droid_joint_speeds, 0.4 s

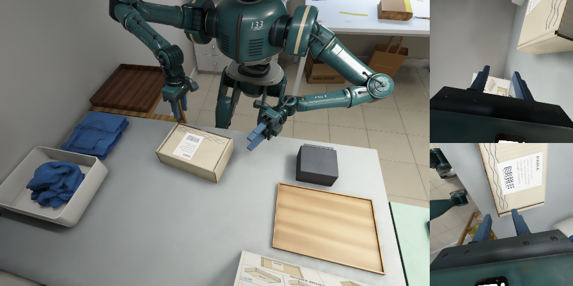R joints 121 33 -116 110 104 -72 -20, 444 -120 162, 15 1 -99, 99 0 15, 43. L joints 33 66 -64 134 -31 -44 4, 475 171 141, 93 -35 -9, -10 -1 -100, 50. Torso joints 353. Base. Camera 914 293 734, -52 -32 -79, -42 91 -9

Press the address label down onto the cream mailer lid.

[0.35, 0.53, -0.05, 0.54, -0.16, -0.09, 0.05, 0.44, 0.00, 0.00, 0.00, 0.00, 0.00, 0.00, 0.00, 0.54, 0.001, 0.000, 0.000, 0.000]
